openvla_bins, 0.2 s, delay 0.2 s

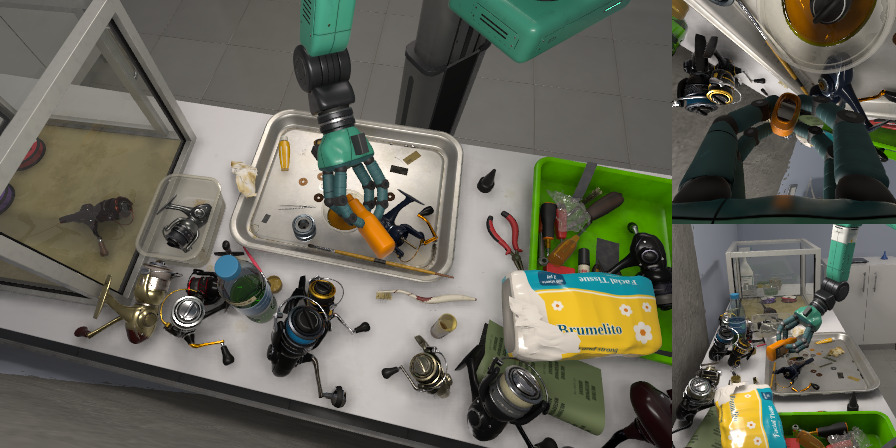R 44 -13 654, 27 94 20, 77 -33 54, 14, tips 19 -10 146, 18 20 146, -18 18 146, -18 -21 146. Camera 681, -3 -44 -90

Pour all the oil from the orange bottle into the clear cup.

127 127 129 118 133 127 1 128 128 128 128 128 128 128 128 128 128 128 128
